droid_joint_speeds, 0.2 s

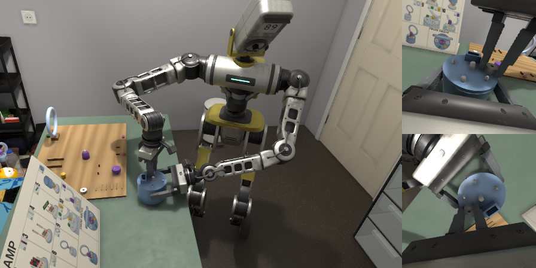R joints 67 49 -68 99 -105 97 142, 459 -246 88, 1 -1 -100, 99 -10 1, 21. L joints 51 1 -84 66 19 -1 -147, 491 -230 49, 40 -89 -20, -91 -41 -1, 103. Torso joints 349. Base. Camera 1208 40 798, -82 -13 -56, -22 97 9

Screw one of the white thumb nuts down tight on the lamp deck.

[-0.08, -0.02, 0.11, -0.01, -0.04, 0.06, 1.41, 0.84, 0.00, 0.00, 0.00, 0.00, 0.00, 0.00, 0.00, 0.13, 0.000, 0.000, 0.000, 0.00]
